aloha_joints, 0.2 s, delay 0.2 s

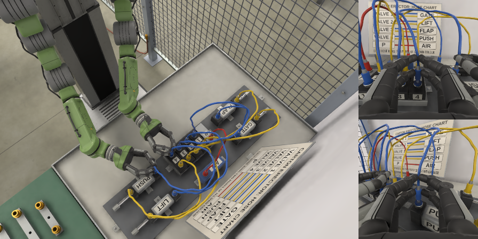R joints 14 0 27 56 115 -50 -1, 695 -179 114, 88 47 4, 47 -88 0, 0, tips 18 -7 147, 18 8 147, -18 12 146, -18 -12 146. L joints -38 8 35 31 55 49 14, 686 -82 114, 100 0 4, 0 -100 0, 0, tips 18 6 147, 18 -9 148, -18 -12 146, -18 12 147. Torso joints 748. Base. Camera 948 -294 1159, -29 28 -91, 67 74 1
[-0.668, 0.146, 0.612, 0.542, 0.963, 0.851, 0.246, 0.00, 0.018, 0.006, 0.147, 0.018, -0.009, 0.148, -0.018, -0.012, 0.146, -0.018, 0.012, 0.147, 0.246, -0.004, 0.464, 0.980, 2.004, -0.874, -0.014, 0.00, 0.018, -0.007, 0.147, 0.018, 0.008, 0.147, -0.018, 0.012, 0.146, -0.018, -0.012, 0.146, 0.748, 0.000, 0.000, 0.000]

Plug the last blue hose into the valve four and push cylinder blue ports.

[-0.667, 0.176, 0.575, 0.519, 0.956, 0.852, 0.267, 0.00, 0.018, -0.024, 0.127, 0.018, 0.034, 0.116, -0.018, 0.029, 0.119, -0.018, -0.028, 0.119, 0.245, 0.015, 0.438, 0.956, 2.015, -0.876, -0.039, 0.00, 0.018, 0.024, 0.127, 0.018, -0.033, 0.117, -0.018, -0.027, 0.120, -0.018, 0.026, 0.121, 0.748, 0.000, 0.000, 0.000]
